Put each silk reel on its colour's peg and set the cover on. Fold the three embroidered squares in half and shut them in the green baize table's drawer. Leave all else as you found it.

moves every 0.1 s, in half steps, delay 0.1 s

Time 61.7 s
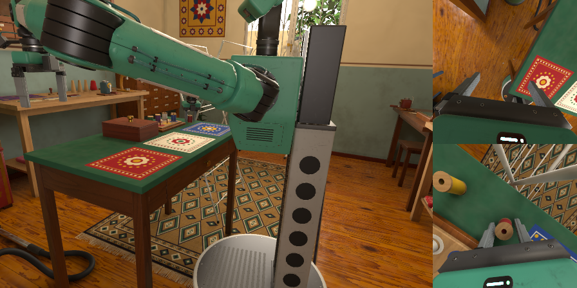C517 R459592665491597523593500536037e554522642 L384532423500600499520501598110e448491360

R502502501500500500493
hold
R501504503500500500493
hold
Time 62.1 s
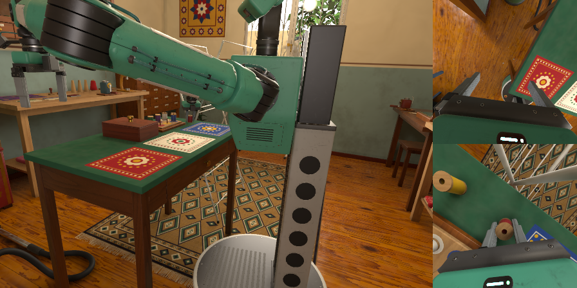C517 R459592665491597523593500536032e554522642 L384532423500600499520501598110e448491360

hold
R502502501500500500504
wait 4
R501486503
R501466503
R502448501
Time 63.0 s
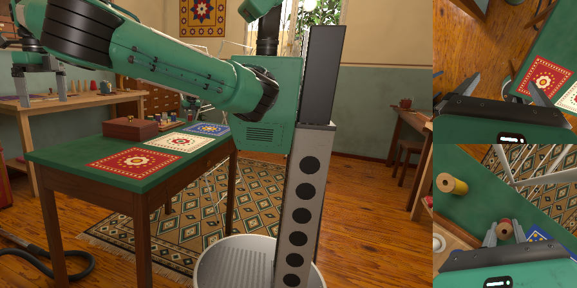C517 R458588665491597523593500536033e554521642 L384532423500600499520501598110e448491360

R502436501e500484500 Le505510489
R496426494
R486424482
R473444460
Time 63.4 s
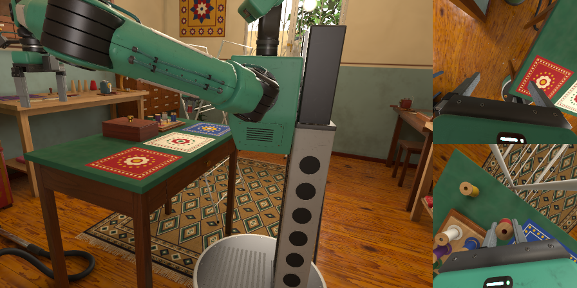C517 R457572663491597523593500536033e555519642 L384532423500600499520501598110e448491360

R459464442
R453484432
R452498430
R453504428
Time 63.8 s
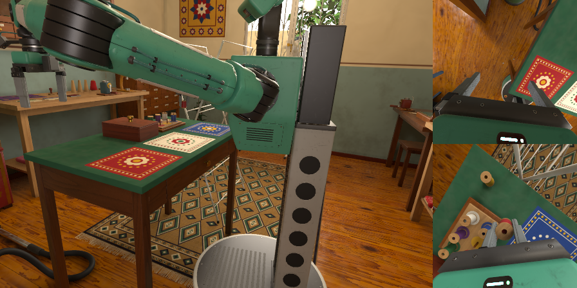C517 R447567649491597523593500536033e545517642 L384532423500600499520501598110e448491360

R451502427
R450502426e428484491
R451502427e427482489
R451500427e425482485
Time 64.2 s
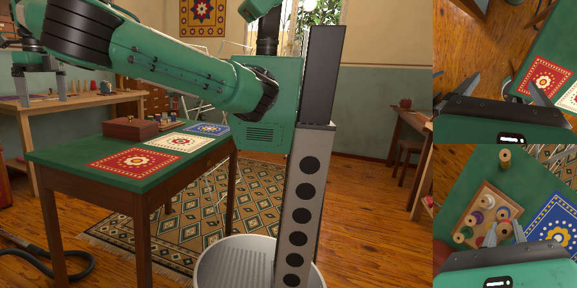C517 R436567632491597523593500536033e532515641 L384532423500600499520501598110e448491360

R453502428
R453506428
R454512430
R463522444
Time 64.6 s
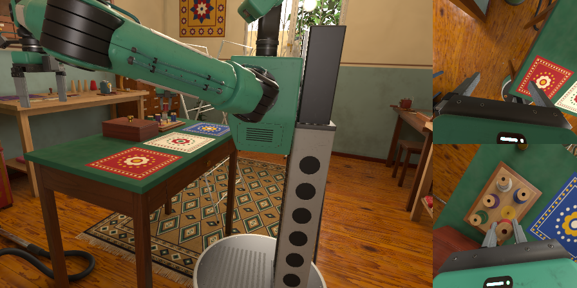C517 R425568616491597523593500536033e518513637 L384532423500600499520501598110e448491360

R473532460499500502500
R487534480
R496530494
R500518500
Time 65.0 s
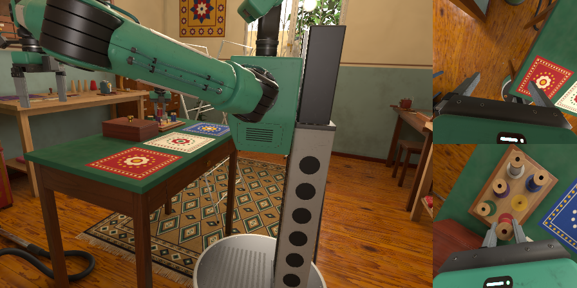C517 R421574610491597523593500536033e512515635 L384532423500600499520501598110e448491360

R502508501
hold
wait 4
R503502504
hold
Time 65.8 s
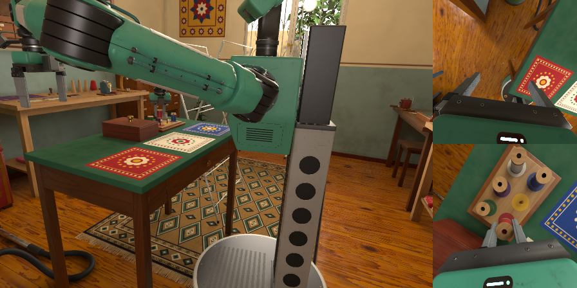C517 R421575610491597523593500536033e512516635 L384532423500600499520501598110e448491360

hold
hold
R502504501
R503508499
R504512500500502500500
